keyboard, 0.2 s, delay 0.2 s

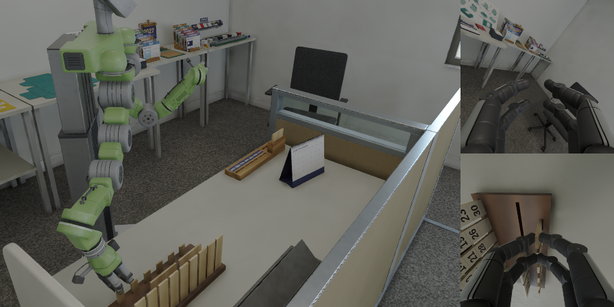R -277 859 762, 32 94 9, -77 21 60, 1, tips 18 -8 146, 18 9 146, -18 5 145, -18 -6 145. L -150 606 2036, -3 15 99, 81 -58 11, 20, tips 19 18 147, 18 -18 147, -18 -18 147, -18 18 147. Base. Camera 939, 2 48 88, 100 -4 0

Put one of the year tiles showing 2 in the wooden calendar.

R> d10 r9 w36 x1 L> x1
